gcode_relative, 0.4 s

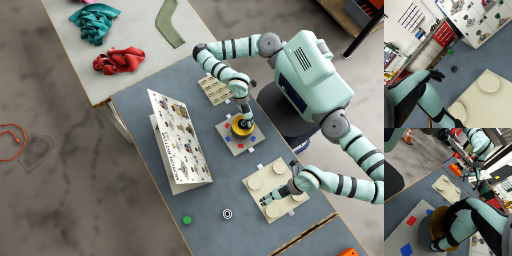R 360 -13 127, -1 0 -100, 17 99 0, 69, tips 13 -1 105, 18 78 106, 5 83 106. L 444 322 123, 0 0 -100, -100 0 0, 81, tips 13 23 96, 18 -101 97, 3 -102 98. Base. Camera 758 283 1279, -14 -31 -94, -87 50 -4

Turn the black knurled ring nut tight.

T1 G91 G1 X37.2 Y-18.0 Z0.0 A0.0 B0.0 C0.0 S66.6
T1 M100 (middle) -1.4 -4.9 -0.3
T2 G91 G1 X-0.6 Y-0.4 Z0.4
